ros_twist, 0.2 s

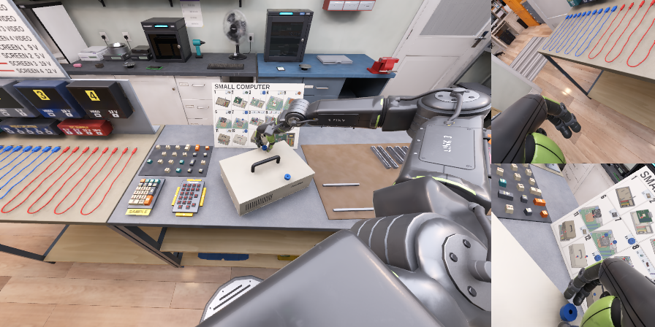R 504 -344 113, -1 0 -100, 97 23 -1, 27, tips 15 26 124, 24 68 125, 6 68 125, -10 40 66, -22 39 59. L 346 468 219, 0 0 -100, -82 -57 0, 39, tips 15 -20 124, 23 -74 126, 6 -74 125, -10 -40 66, -21 -39 60. Base. Head -28 48. Camera 91 -37 572, 59 -31 -74, -47 -88 0

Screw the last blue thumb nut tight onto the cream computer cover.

right_twist: {linear: {x: 0.002, y: 0.000, z: -0.001}, angular: {x: 0.00, y: -0.01, z: 0.10}}
right_gripper: {position: 0.027}
right_thumb: {thumb_x: 0.000, thumb_y: 0.000, thumb_z: 0.000}
right_index: {index_x: 0.000, index_y: 0.000, index_z: 0.000}
right_middle: {middle_x: 0.000, middle_y: 0.000, middle_z: 0.000}
right_ring: {ring_x: 0.000, ring_y: 0.000, ring_z: 0.000}
right_little: {little_x: 0.000, little_y: 0.000, little_z: 0.000}
left_twist: {linear: {x: 0.002, y: 0.001, z: -0.001}, angular: {x: 0.00, y: 0.00, z: 0.00}}
left_gripper: {position: 0.040}
left_thumb: {thumb_x: 0.000, thumb_y: 0.000, thumb_z: 0.000}
left_index: {index_x: 0.000, index_y: 0.000, index_z: 0.000}
left_middle: {middle_x: 0.000, middle_y: 0.000, middle_z: 0.000}
left_ring: {ring_x: 0.000, ring_y: 0.000, ring_z: 0.000}
left_little: {little_x: 0.000, little_y: 0.000, little_z: 0.000}
cmd_vel: {linear: {x: 0.000, y: 0.000}, angular: {z: 0.00}}
head: {pan: 0.00, tilt: 0.00}
